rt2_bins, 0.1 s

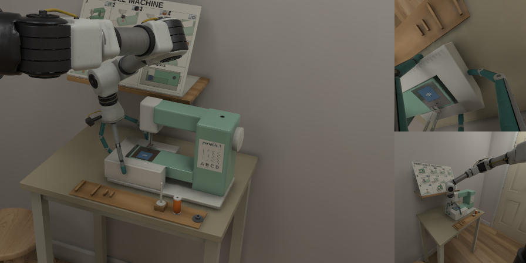R 553 -319 857, 2 -20 -98, 99 14 -1, 150, tips 0 -106 191, 22 15 200, -96 57 189. Base. Camera -946 -427 1757, 88 -8 -47, -6 -100 6

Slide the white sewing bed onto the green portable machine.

0 127 126 128 128 128 128 58 128 128 128 128 128 128 128 128 127 128 128 128
